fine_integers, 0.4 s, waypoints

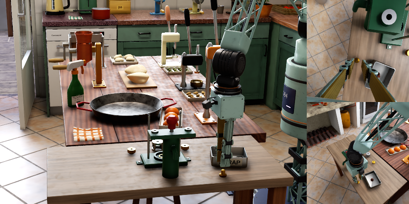R 640 577 830, 0 0 -100, 1 -100 0, 32. Camera 1190 2127 1562, -18 -93 -31, -98 18 1
64035,57697,82963,31375,140,-54,3216

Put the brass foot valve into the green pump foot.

63927,58123,79750,31409,135,-26,3216
